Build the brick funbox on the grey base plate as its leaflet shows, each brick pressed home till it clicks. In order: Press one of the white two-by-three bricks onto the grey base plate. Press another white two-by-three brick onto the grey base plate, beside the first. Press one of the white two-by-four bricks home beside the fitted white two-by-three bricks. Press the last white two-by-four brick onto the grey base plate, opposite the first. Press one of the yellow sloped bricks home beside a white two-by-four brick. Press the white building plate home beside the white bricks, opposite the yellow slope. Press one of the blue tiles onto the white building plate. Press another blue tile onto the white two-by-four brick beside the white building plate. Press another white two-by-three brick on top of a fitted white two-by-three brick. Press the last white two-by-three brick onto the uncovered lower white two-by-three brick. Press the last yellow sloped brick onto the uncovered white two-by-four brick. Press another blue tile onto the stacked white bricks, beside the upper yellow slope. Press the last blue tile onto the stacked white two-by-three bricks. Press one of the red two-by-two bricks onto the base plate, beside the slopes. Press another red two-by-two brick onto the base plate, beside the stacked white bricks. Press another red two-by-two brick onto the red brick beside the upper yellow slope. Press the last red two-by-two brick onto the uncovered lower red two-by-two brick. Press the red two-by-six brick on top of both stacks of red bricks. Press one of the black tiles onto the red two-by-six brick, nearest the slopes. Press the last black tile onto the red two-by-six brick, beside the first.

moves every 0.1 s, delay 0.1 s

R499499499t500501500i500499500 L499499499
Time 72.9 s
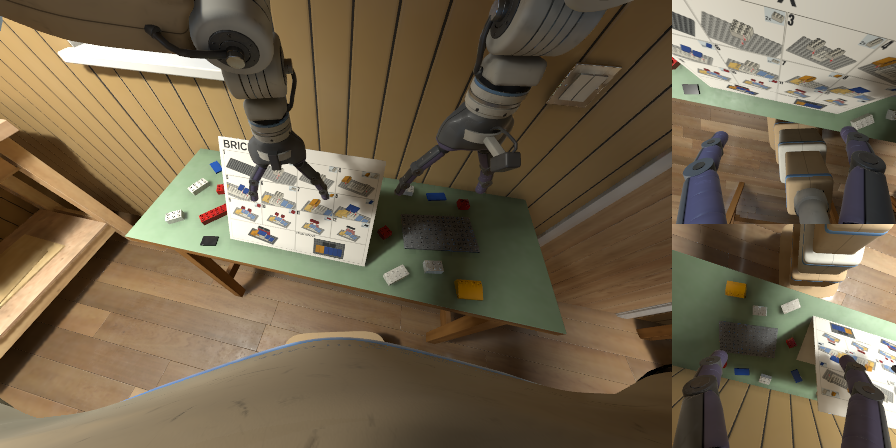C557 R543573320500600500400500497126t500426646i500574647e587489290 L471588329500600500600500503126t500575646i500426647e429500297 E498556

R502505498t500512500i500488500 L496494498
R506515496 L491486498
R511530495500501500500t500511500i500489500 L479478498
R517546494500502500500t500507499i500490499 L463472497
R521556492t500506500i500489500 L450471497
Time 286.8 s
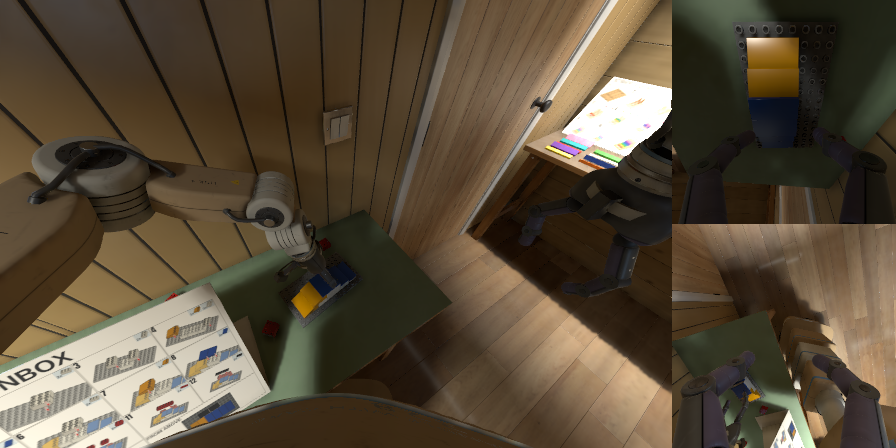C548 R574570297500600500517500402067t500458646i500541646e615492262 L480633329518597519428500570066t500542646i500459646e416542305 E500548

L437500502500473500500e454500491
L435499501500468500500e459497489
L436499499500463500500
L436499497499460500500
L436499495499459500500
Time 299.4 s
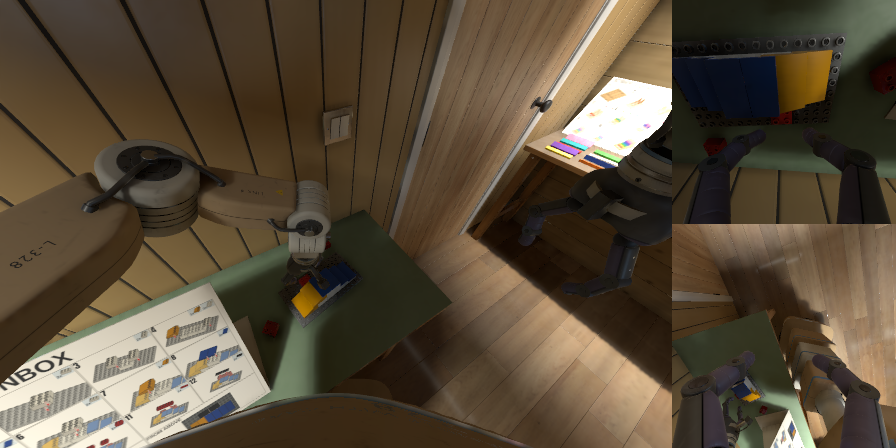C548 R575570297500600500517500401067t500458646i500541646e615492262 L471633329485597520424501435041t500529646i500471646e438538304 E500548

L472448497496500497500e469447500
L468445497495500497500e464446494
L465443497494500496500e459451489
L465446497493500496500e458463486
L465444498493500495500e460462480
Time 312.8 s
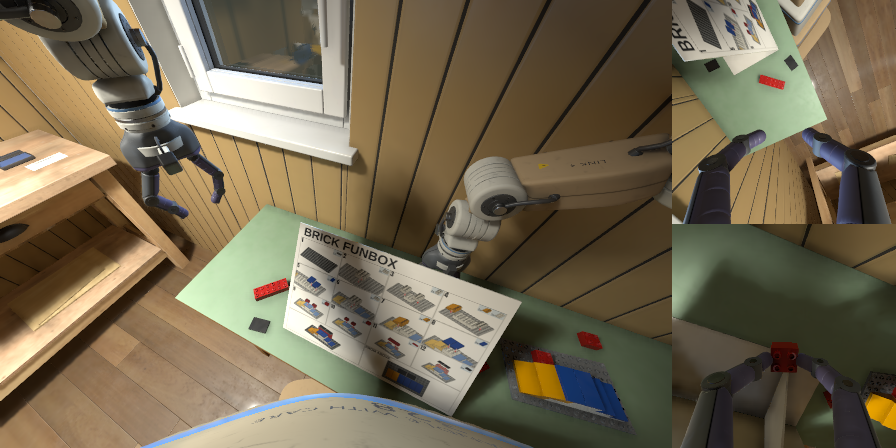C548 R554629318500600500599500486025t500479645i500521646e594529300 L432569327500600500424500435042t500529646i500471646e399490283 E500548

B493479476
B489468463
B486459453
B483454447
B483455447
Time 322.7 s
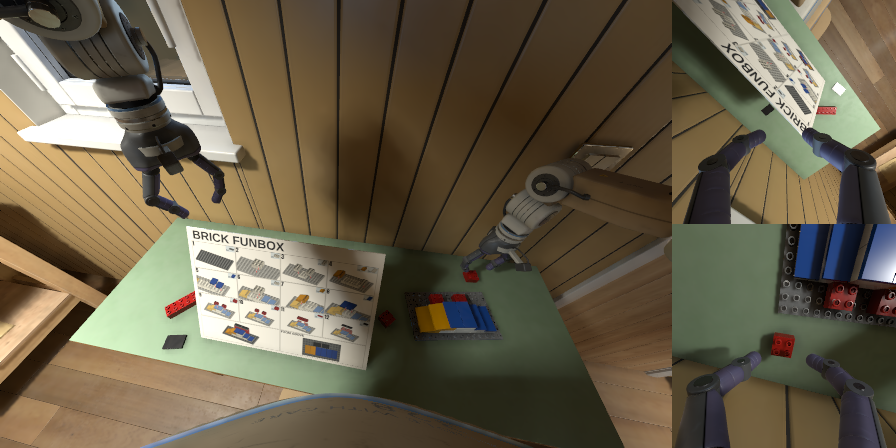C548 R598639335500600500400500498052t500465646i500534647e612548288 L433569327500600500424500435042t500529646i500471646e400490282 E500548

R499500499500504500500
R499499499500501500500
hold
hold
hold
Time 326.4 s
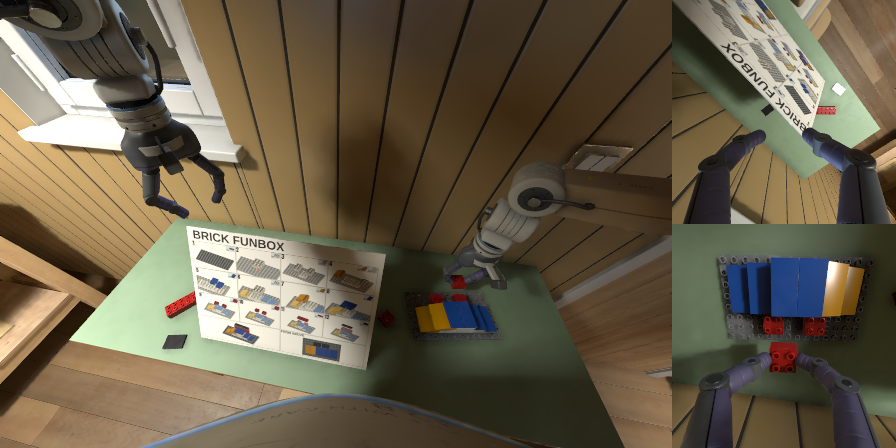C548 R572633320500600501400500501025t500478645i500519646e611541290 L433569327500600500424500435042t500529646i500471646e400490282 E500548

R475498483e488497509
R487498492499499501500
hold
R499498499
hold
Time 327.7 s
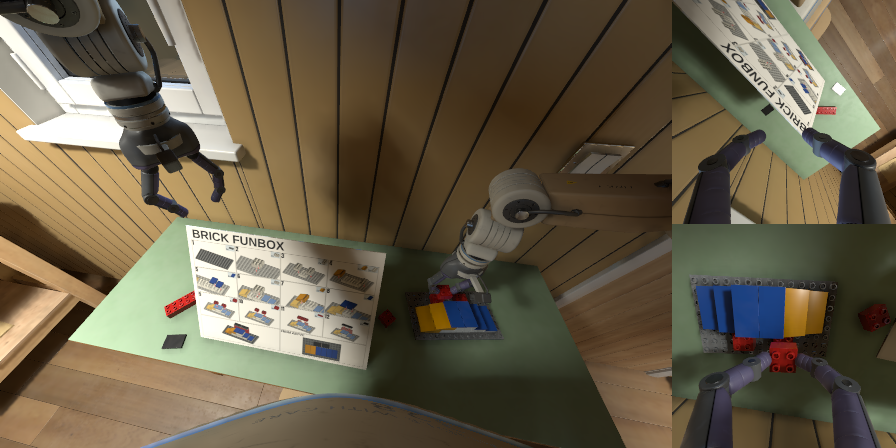C548 R566635316500600500400500499025t500478645i500519646e607541293 L433568327500600500424500435042t500529646i500471646e400490282 E500548

R500511499
R499509498501501500500
R499506497
R500505497
R500503498
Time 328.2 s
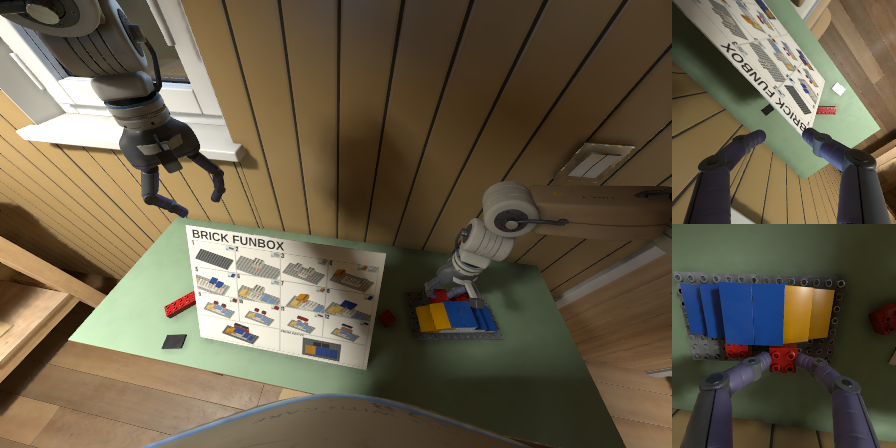C548 R566640315500600500400500500025t500478645i500519646e607544293 L433568327500600500424500435042t500529646i500471646e400490282 E500548

R500501499
hold
hold
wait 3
R500502499
R500504499
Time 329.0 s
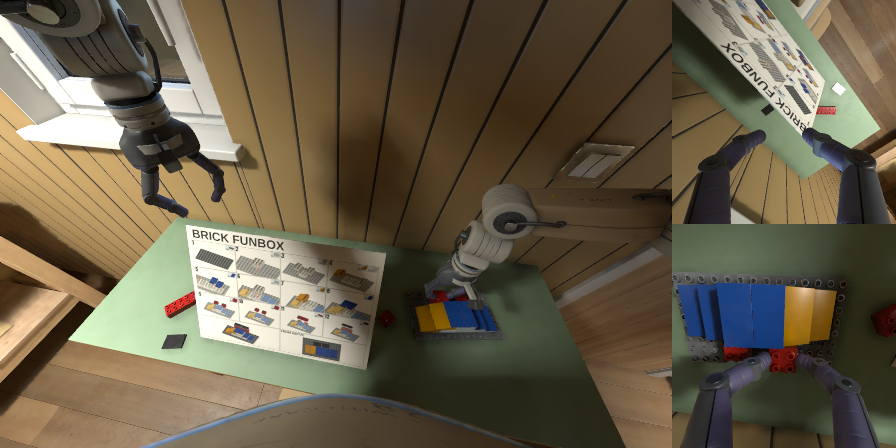C548 R566641315500600500400500500025t500478645i500519646e607545293 L433568327500600500424500435042t500529646i500471646e400490282 E500548

R500506499
R500508499
R500507499500500498500
R500507499500500497500
R500507499500500501500
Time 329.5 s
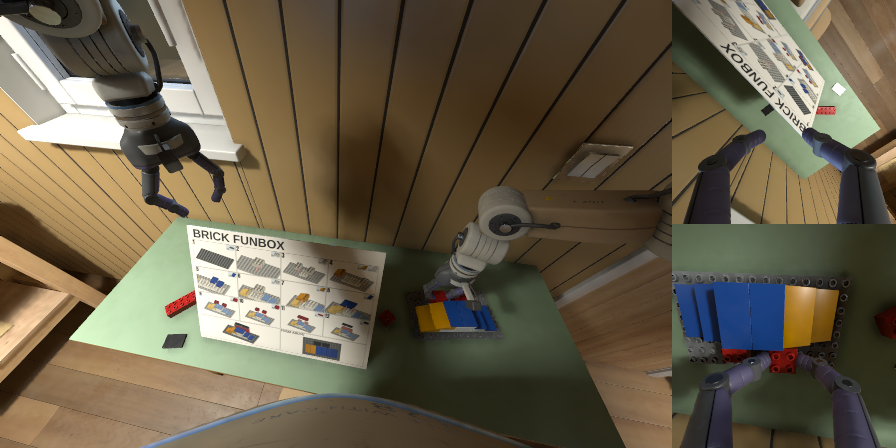C548 R566642316502600501400502500025t500478645i500519645e606546294 L433568327500600500424501435042t500529646i500471646e401490283 E500548

R501506499500500505500
R501502499
R500499499500500499500
R500499499
hold
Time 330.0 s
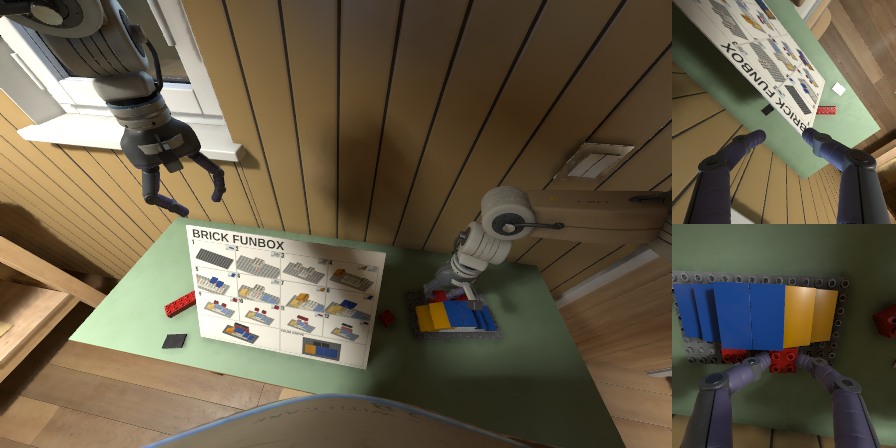C548 R566642316500600501400500500025t500478645i500519645e606545293 L433568327500600500424500435042t500529646i500471646e401490282 E500548

hold
hold
R500499498t500518493i500473488
R500498498t500506498i500490497
Rt500499500i500501500
R500497499t500497500i500503500
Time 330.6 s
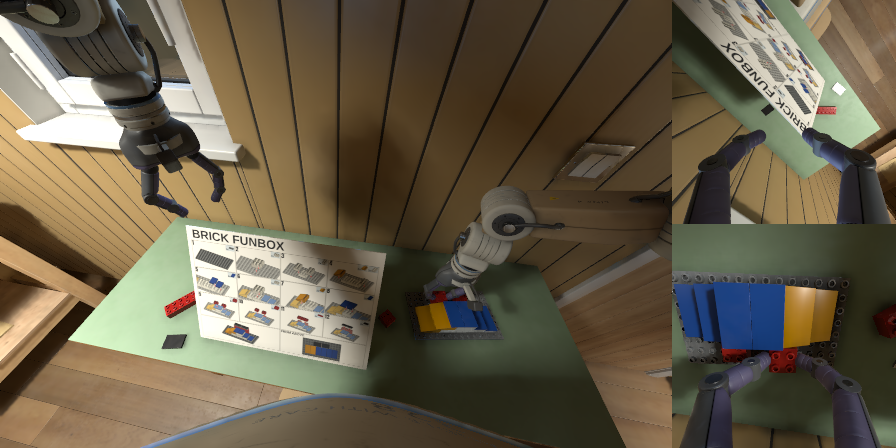C548 R566641315500600501400500500027t500476645i500520646e606545293 L433568327500600500424500435042t500529646i500471646e400490282 E500548

R500493499t500495500i500505500
R499489499t500488500i500513500
R499485499t500491501
R499482499500499500500i500509501
R495485497500495500500
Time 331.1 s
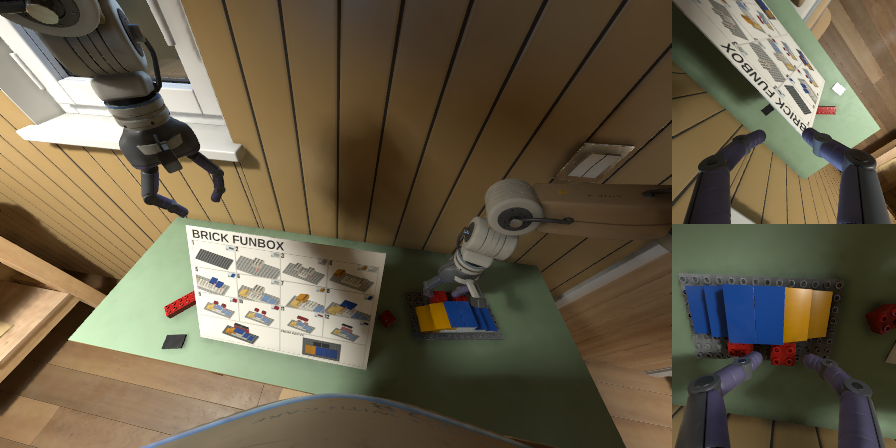C548 R565636315500600501400500499051t500465646i500533646e607542293 L433568327500600500424500435042t500529646i500471646e400490282 E500548

R491491496500491500500
R485495495500484500500
R480496493501476500500e486495509
R477497492502469500500
R475497491502464501500
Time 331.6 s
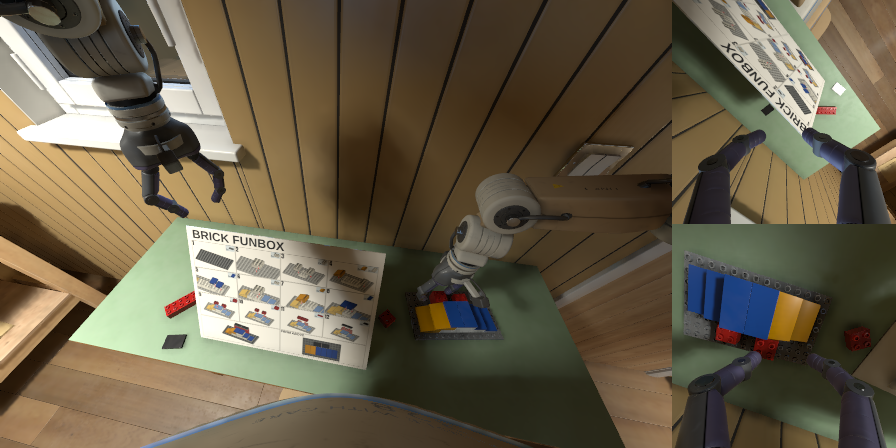C548 R557634313499600502407500463053t500465646i500534647e602540296 L433569327500600500424500435042t500529646i500471646e400490282 E500548

R474498490502460501500
R474498491503457502500
R474499491502454503500
R474500490501452503500e484498507
R474501491501454503500e484496507
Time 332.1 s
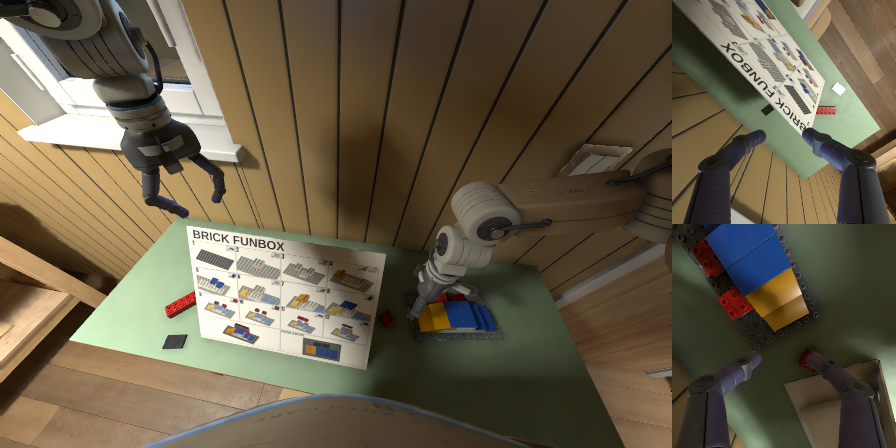C548 R543634308493600503464500407053t500465646i500534647e594540300 L433569327500600500424500435042t500529646i500471646e400490282 E500548

R474502491501455503500
R477505492500457503500
R482506493499462502500
R486507495500467502500
R490508497500472502500
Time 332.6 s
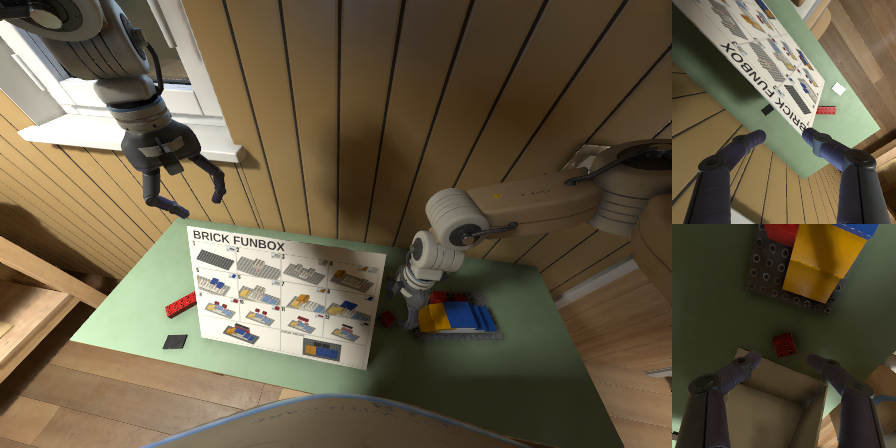C548 R531637305489599496538500408053t500465646i500534647e585541303 L433569327500600500424500435042t500529646i500471646e400490282 E500548

R496507498499480502500
R499505498499487501500
R500502499500494501500
hold
hold
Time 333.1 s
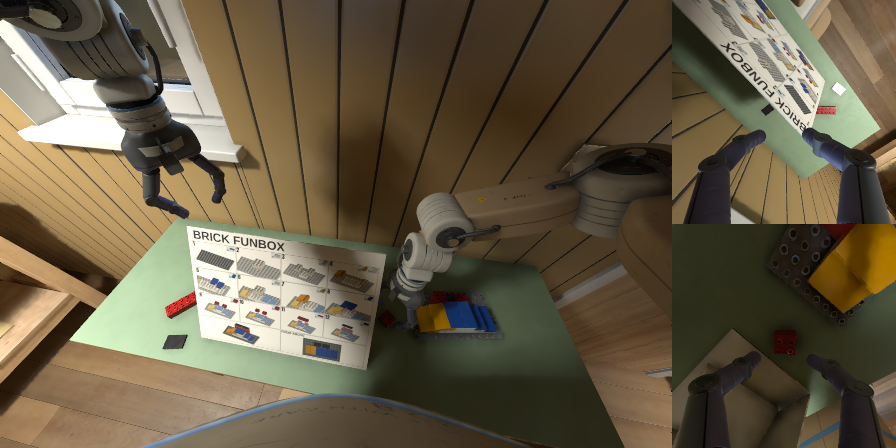C548 R530640304489599492557500418053t500465646i500534647e583543303 L433569327500600500424501435042t500529646i500471646e400490282 E500548

hold
hold
R501499499
hold
R501499499
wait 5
R500506499t500505500i500495500
R500512498
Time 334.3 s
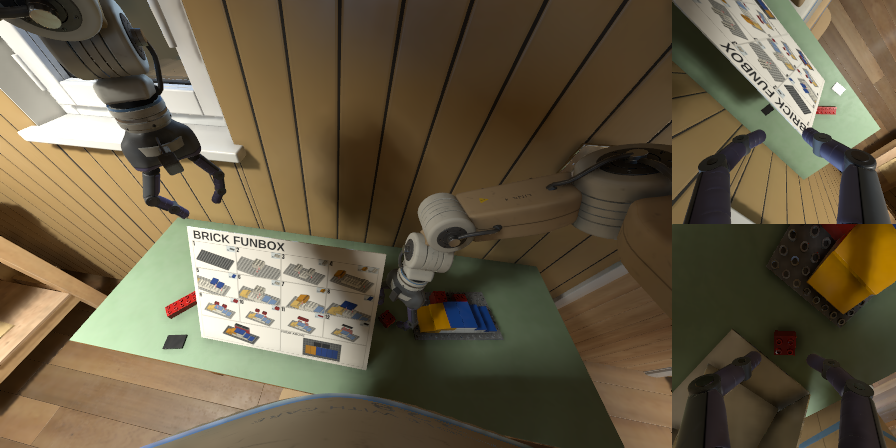C548 R530641304488599492557500418051t500466646i500534647e584543303 L433569327500600500424501435042t500529646i500471646e400490282 E500548

R501515498501501499500t500505500i500495500
R501514499t500505500i500495500
R500511499500500500500t500505500i500495500
R500506499t500505500i500495500
R500502499t500505500i500495500
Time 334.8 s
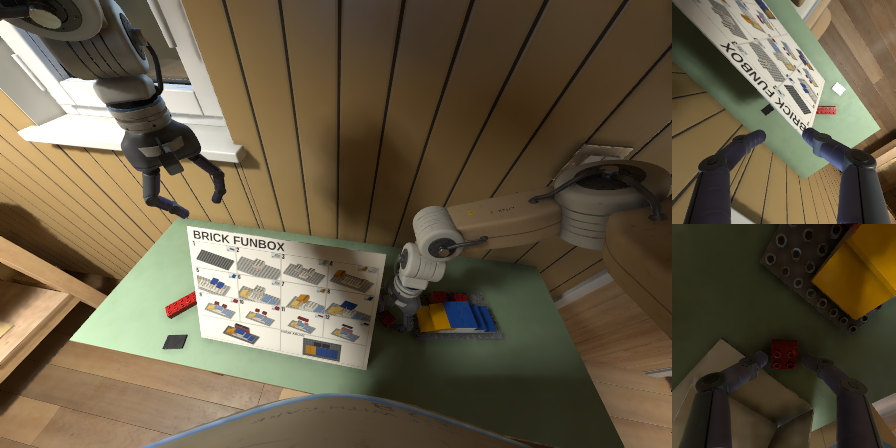C548 R530648304489599492557500418035t500474646i500526647e582548303 L433569327500600500424500435042t500529646i500471646e400490282 E500548

Rt500505500i500495500
Rt500505500i500495500
Rt500501500i500499500
R501498499t500509496i500486495
R501495499t500518492i500472488
R500490499t500525488i500464481
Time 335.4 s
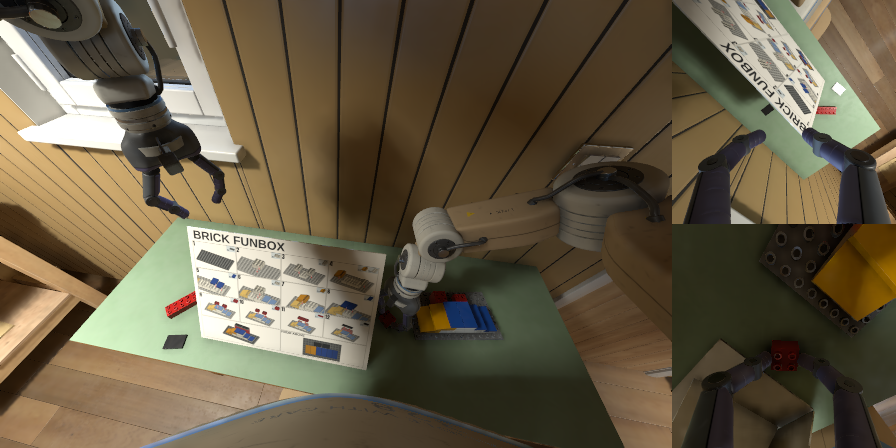C548 R530648304489599492557500418026t500479645i500522646e582548303 L433569327500600500424501435042t500529646i500471646e400490282 E500548

R500484499i500465482
R502478499500499500500t500523490
R510471501500494500500i500465483e509476500
R521468503500488500500
R540472508500479500500
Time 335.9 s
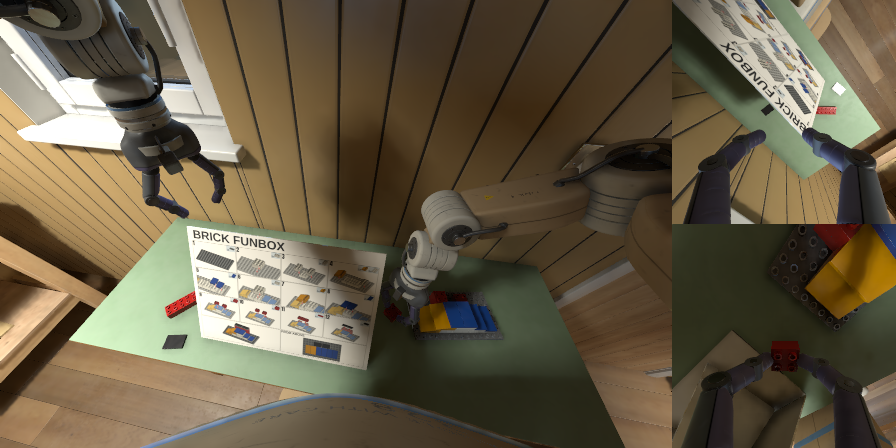C548 R535635305490599492564501423025t500480645i500522646e587537303 L433568327500600500424501435042t500529646i500471646e400490282 E500548

R556480512499472500500
R564490513499467500500
R566496514499463499500
R563499514500465499500
R559501513500468499500e520498488
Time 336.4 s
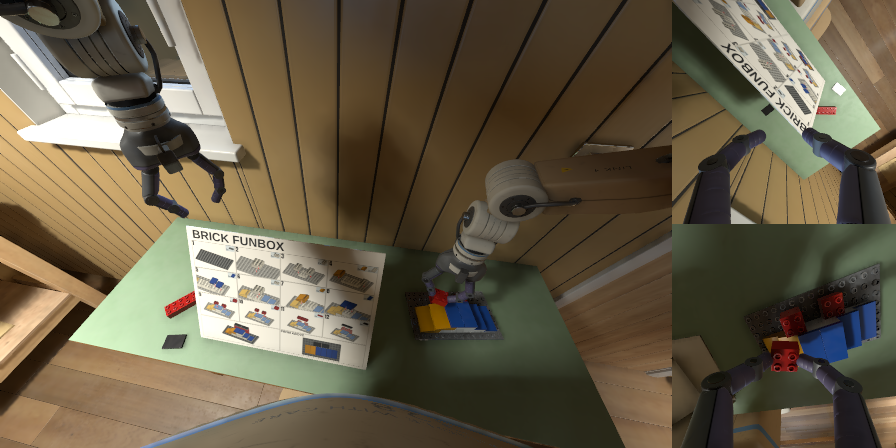C548 R568630313496599487596500473025t500480645i500522646e605529294 L433568327500600500424500435042t500529646i500471646e400490282 E500548

R545505508500475499500e513507492
R529507505500483499500e508511496
R515505502500491499500e503509499
Re499501502
hold
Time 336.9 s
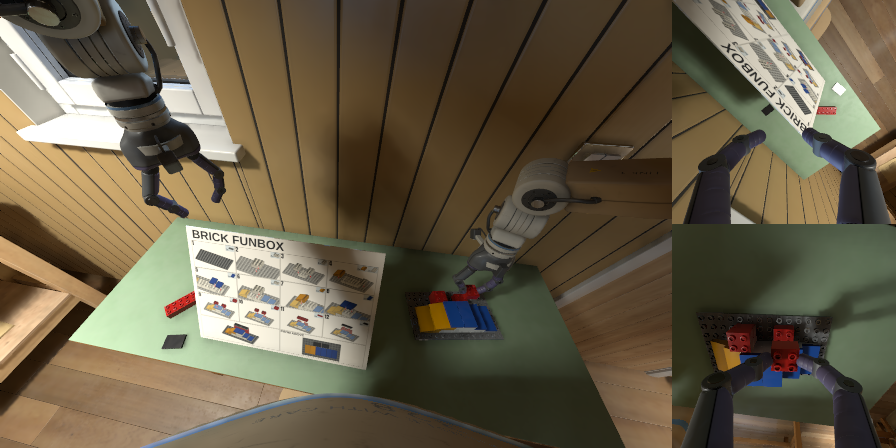C548 R582633316500599486600500500025t500480645i500522646e610532291 L433569327500600500424500435042t500529646i500471646e400490282 E500548

hold
hold
hold
R498498499
hold
R498499499
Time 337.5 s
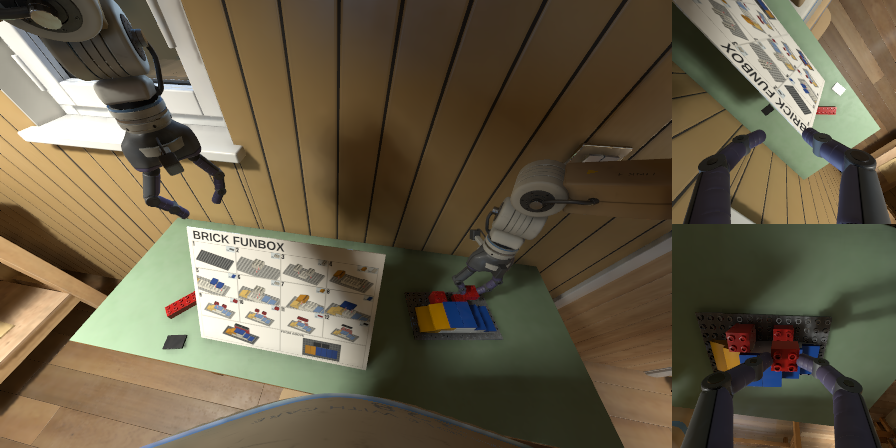C548 R582633316501599486600499500025t500480645i500522646e609532291 L433569327500600500424500435042t500529646i500471646e400490282 E500548

hold
hold
hold
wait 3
R500504501
R500509502
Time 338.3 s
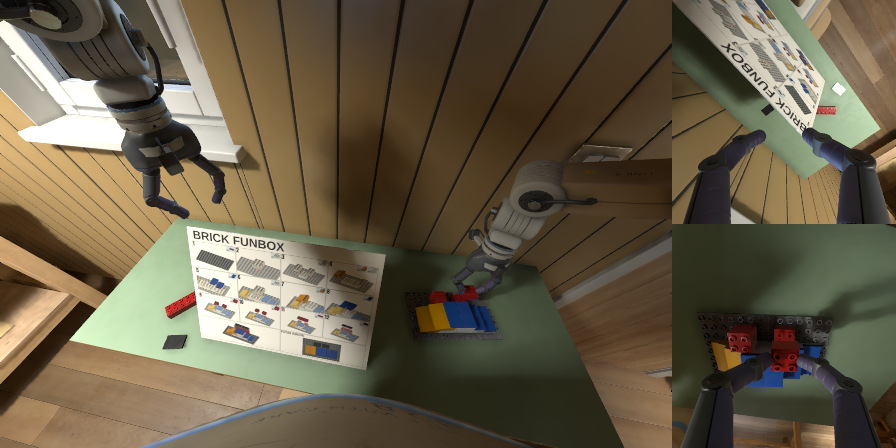C548 R582634316501599486600499500025t500480645i500522646e609533292 L433569327500600500424500435042t500529646i500471646e400490282 E500548

R500512501
R500512499
R499509497
R499506496
R500504497501500500500
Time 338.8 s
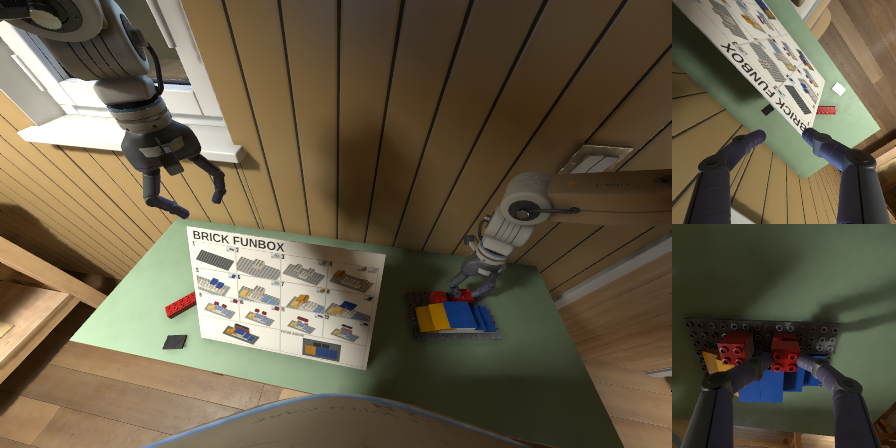C548 R582640316501599486600499500025t500480645i500522646e608537293 L433569327500600500424500435042t500529646i500471646e400490282 E500548

R500503499
R499501499
hold
hold
hold
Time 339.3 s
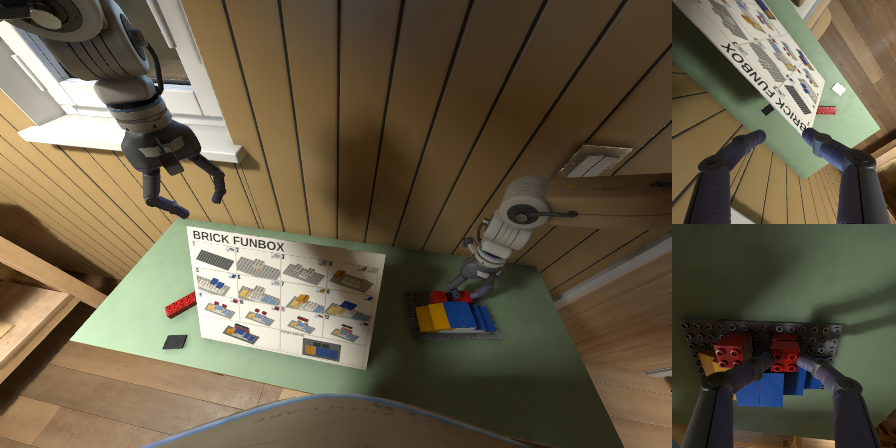C548 R582642316501599486600499500025t500480645i500522646e608538293 L433569327500600500424500435042t500529646i500471646e400490282 E500548

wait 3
R500501499
R500504499
R500505499
R500507498
R500506498500501502500
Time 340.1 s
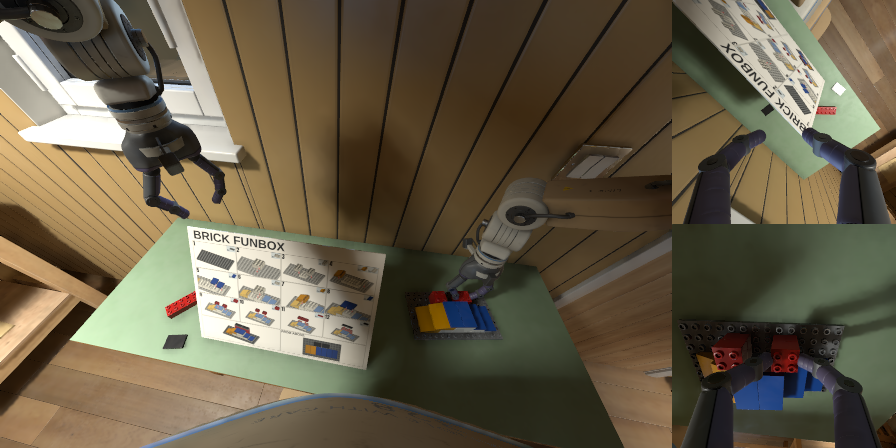C548 R582643316501599486600499500025t500480645i500522646e608539293 L433569327500600500424501435042t500529646i500471646e400490283 E500548

R500506499500501503500
R500507498500500499500
R499506498500499496500
R500502499
R500499499500500501500
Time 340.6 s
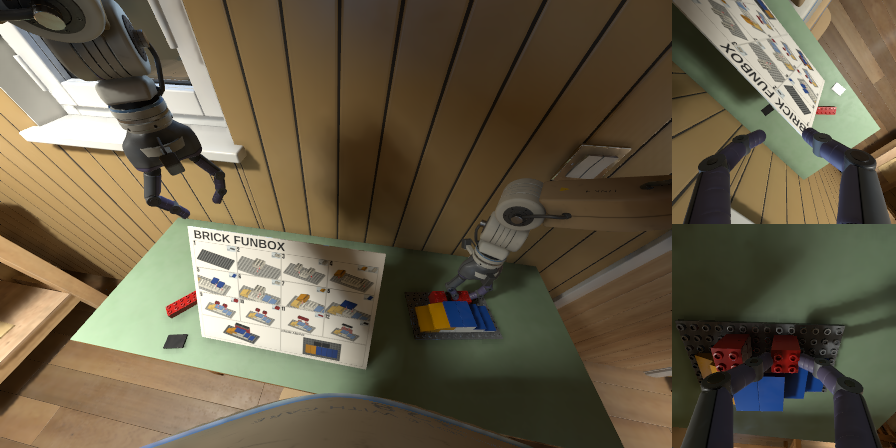C548 R582643316502599486600498500025t500481645i500522645e607539294 L433569327500600500424500435042t500529646i500471646e401490283 E500548

R500499499
R500499499
hold
hold
R500499499t500512496i500481494 L489499495t500513500i500487500
R500498499t500499500i500499500 L477499492t500525500i500475500
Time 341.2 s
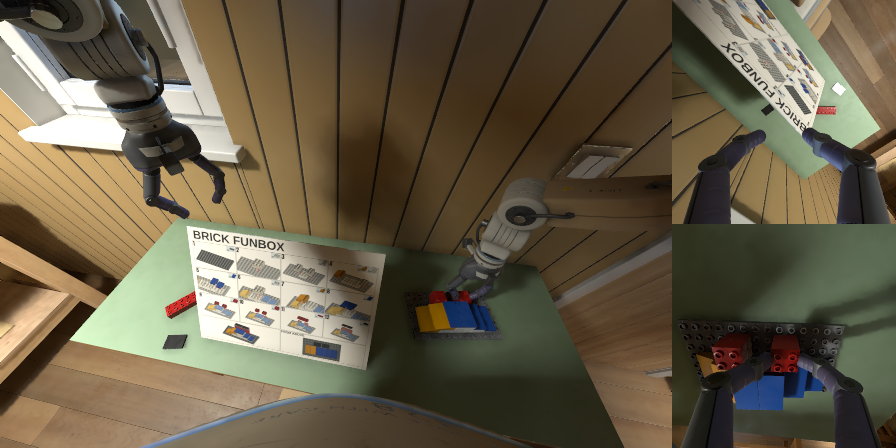C548 R582643316501599486600499500025t500480645i500522646e608538293 L433569327500600500424500435042t500530646i500471646e399490282 E500548

R500497499t500498500i500502500 L461499488t500534500i500465500
R500497499t500496500i500504500 L450501484t500525500
R499494499t500494500i500506500 L445506482500501500500e466508478
R499489498t500493500i500506500 L443513482e467512478
R500484498t500495500i500503500 L449526484500501501500e469519484
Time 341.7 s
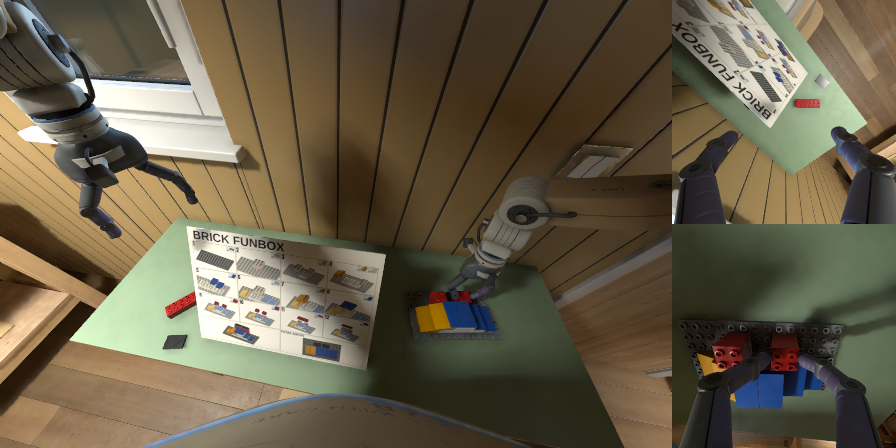C548 R582641316501599487600499500036t500474645i500527646e608537292 L409571320501600501423501436112t500565646i500436647e380494270 E500548

R500480499 L457538486500501501500t500501500e473525490
R497475497502500500500 L469549490e479528498
R494470494504500500500t500500501 L481556494500501501500e483534506
R491464491506500501500 L491559496500501501500e487539512
R490462490507500501500 L498559497e491542514
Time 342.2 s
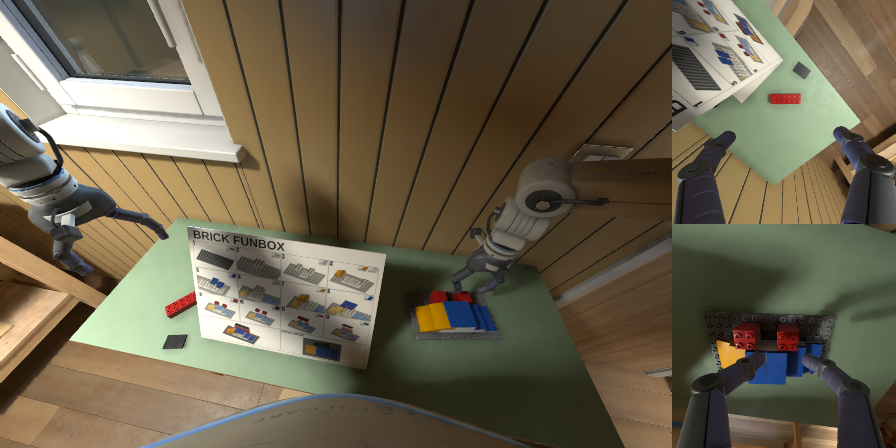C548 R580628314501600491600500500042t500470646i500529646e614528288 L391596315501600500422500437114t500566646i500435646e368511269 E500548

R492470491506500500500 L501559498501501500500e495542514
R495480494505500500500 L501560500501501500500e498542514
R498490496 L501559500e501541513
L502556500e502539511
R500499499 L502543500e504531508
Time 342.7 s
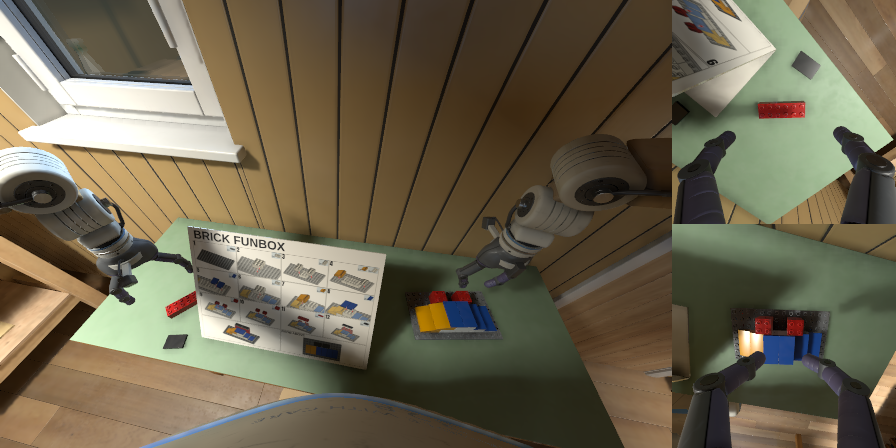C548 R577617312500600501600500500042t500470646i500529646e617524284 L390629314500600499421499438114t500566646i500435646e367533276 E500548

L502528499
L502514499
L501504499
hold
hold
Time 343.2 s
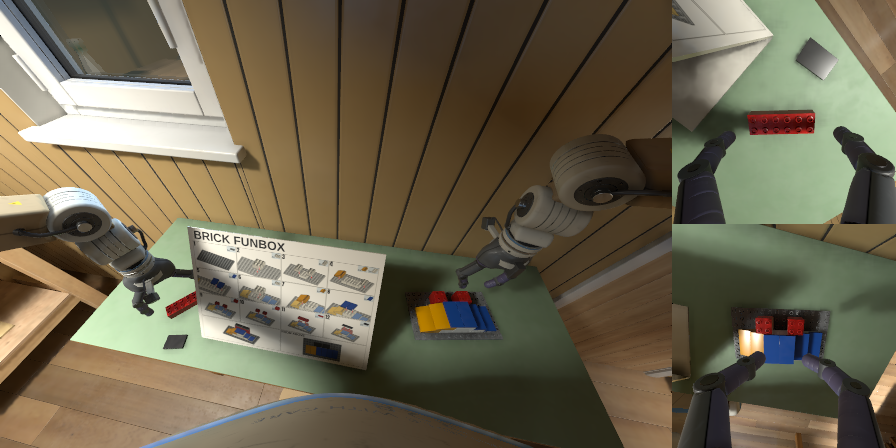C548 R577617312500600500600500500042t500470646i500529646e616524284 L391640315500600500421500438114t500566646i500435646e368539277 E500548

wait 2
R501499499 L502498499
L503498499
hold
R501499499
hold
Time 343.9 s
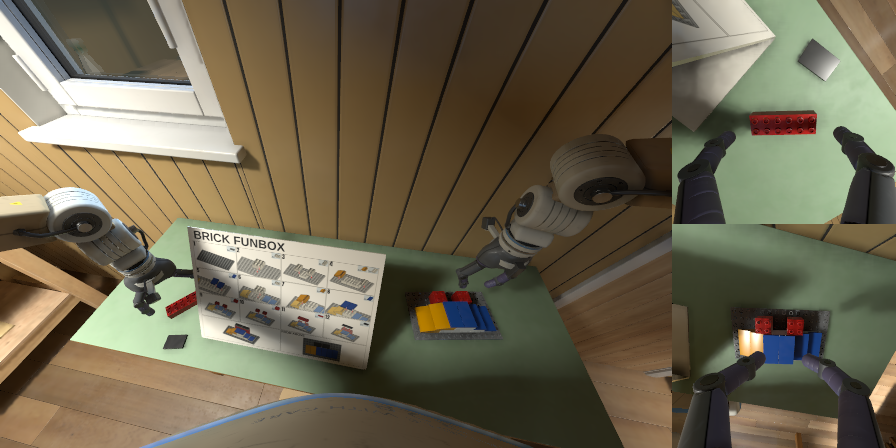C548 R577617312500600500600500500042t500470646i500529646e616524284 L391640315500600500421500438114t500566646i500435646e368539277 E500548

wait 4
L500505500500501501500
L500512500500502501500
L500515500
L500514500
L500510499
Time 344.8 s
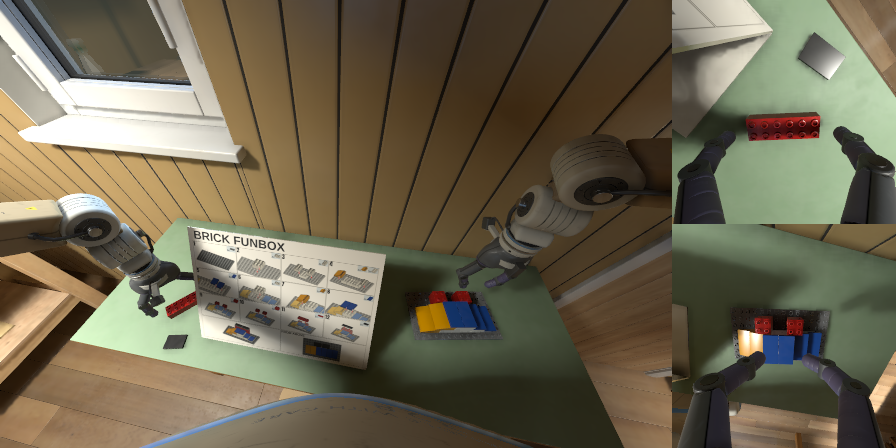C548 R577617312500600500600500500042t500470646i500529646e616524284 L391646315500600499420499440114t500566646i500435646e370542279 E500548

L500506498
hold
L501500499
hold
hold
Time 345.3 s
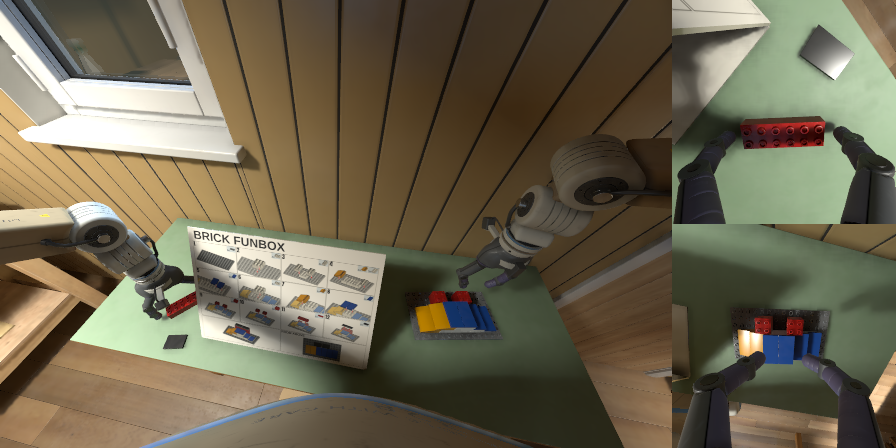C548 R577617312500600500600500500042t500470646i500529646e616524284 L391649315500600500420500440114t500566646i500435646e370543279 E500548

Lt500493500i500506500
L500498499t500487500i500512500
Li500512500
Lt500492500i500512500
Lt500498500i500501500
Lt500498502i500515501
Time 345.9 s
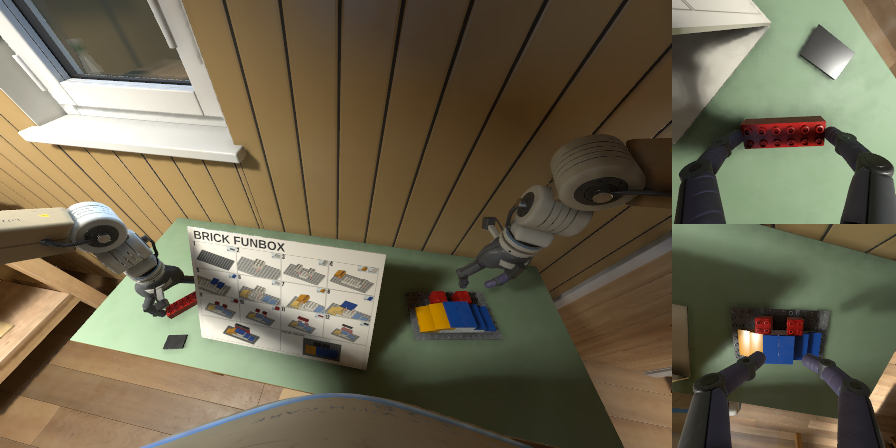C548 R577617312500600500600500500042t500470646i500529646e616524284 L391649315500600500420500440093t500555646i500446646e370543279 E500548

Lt500487502i500530499
Lt500477500i500542494
Lt500474500i500537495
Lt500468497i500540492
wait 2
Lt500471498i500541492
L501498499
L501494499
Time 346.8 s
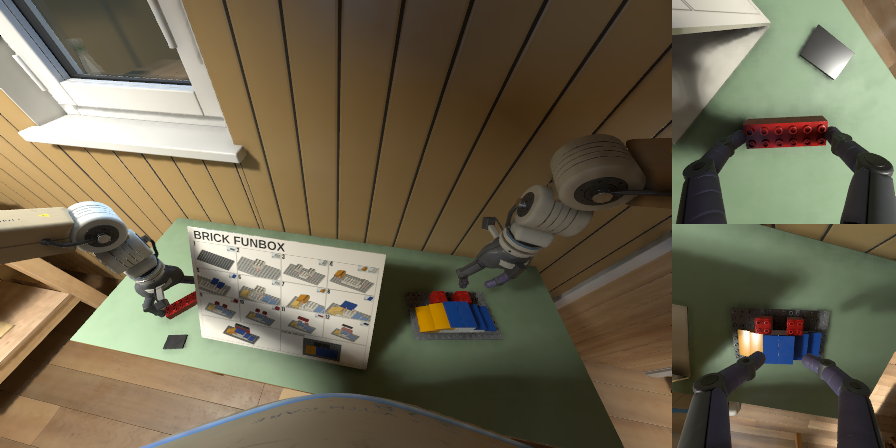C548 R577617312500600500600500500042t500470646i500529646e616524284 L391649315499600500420499440089t500555647i500450647e370543279 E500548

L500489499
L500484499
L500478499
L501469499
L501459499
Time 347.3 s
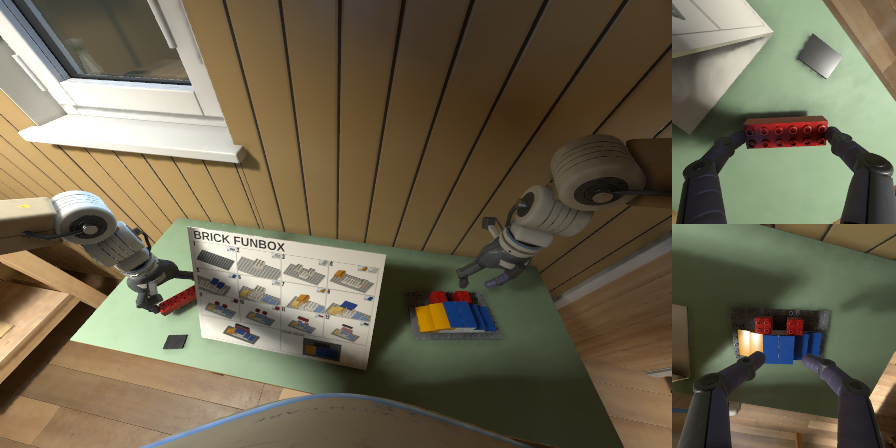C548 R577617312500600500600500500042t500470646i500529646e616524284 L391639315500600500420500440089t500555647i500450647e368538277 E500548

L500448499
L501439499e496472492
L501435499e501464494
L501435499e505458495
L502435500e509456495
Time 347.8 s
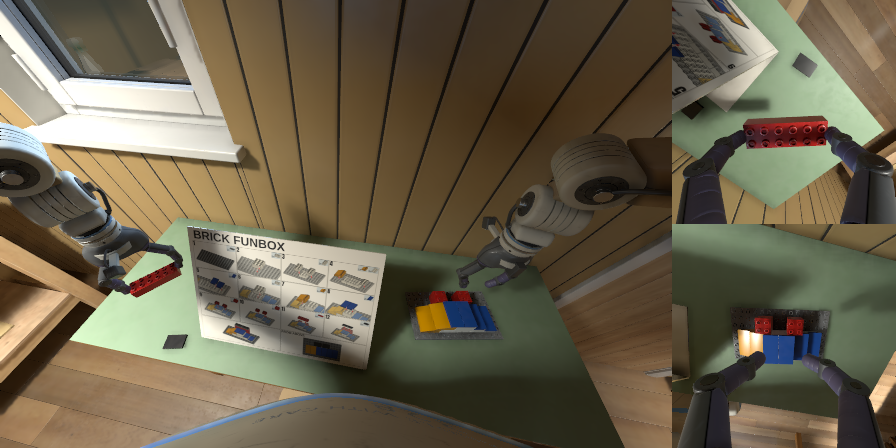C548 R577616312500600500600500500042t500470646i500529646e617523284 L391607315500600501420500440089t500555647i500450647e366521271 E500548

L504435502e515453496
L511437506e523451500
L520441512e532452506
L531451520e541459516
L541461527e547469524
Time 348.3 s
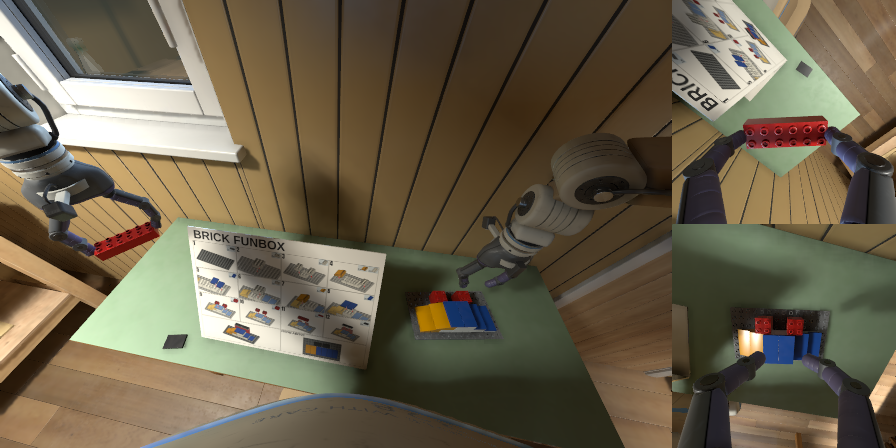C548 R577616312500600500600500500042t500470646i500529646e616523284 L400575321500600500420500440089t500555647i500450647e379497272 E500548

L547477531e548484530
L548488531e548493531
L537495524
L526498516
L512499507
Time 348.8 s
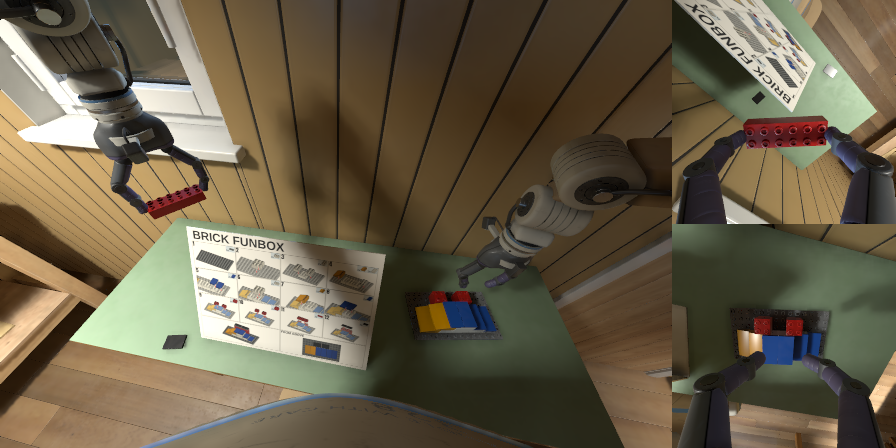C548 R577617312500600500600500500042t500470646i500529646e616523284 L421569335499600499420499440089t500555647i500450647e400492284 E500548

L503499501
hold
hold
hold
hold
L499499498
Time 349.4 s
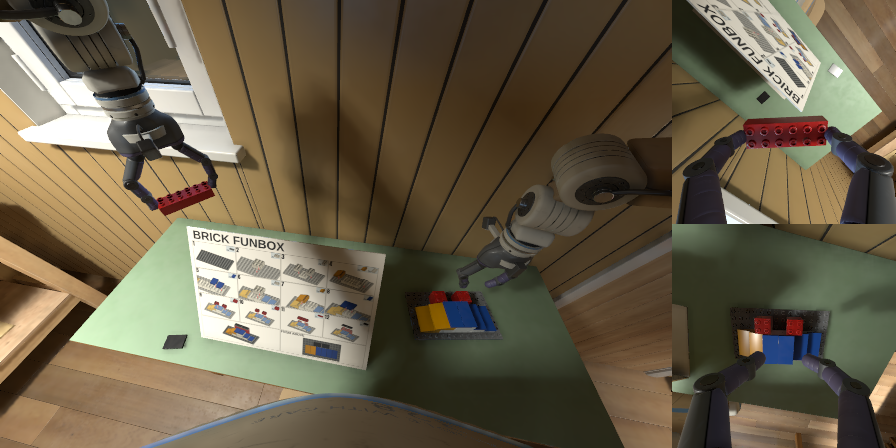C548 R577617312500600500600500500042t500470646i500529646e616523284 L422569336500600500420499440089t500555647i500450647e401492285 E500548

L498499498
L498499498
hold
hold
B500499499
B499495492
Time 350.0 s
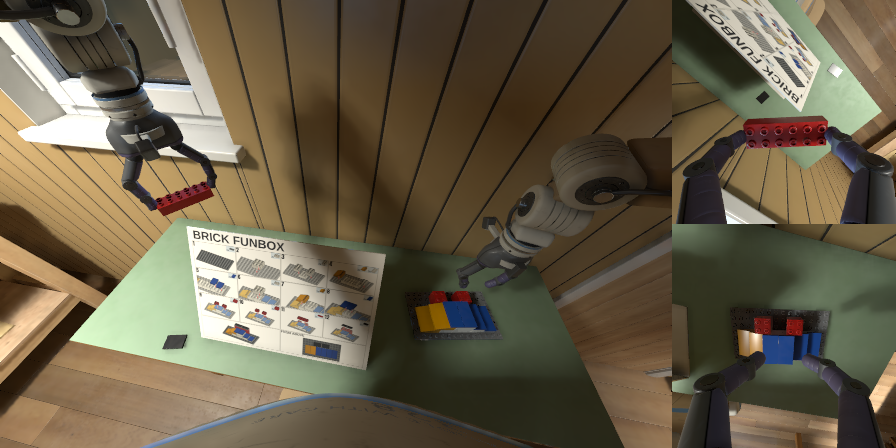C548 R577617312500600500600500500042t500470646i500529646e616524284 L421569336500600500420500440089t500555647i500450647e401492285 E500548

L500499498 B498489479
B497481465
B496474453
B494468442
B493463433
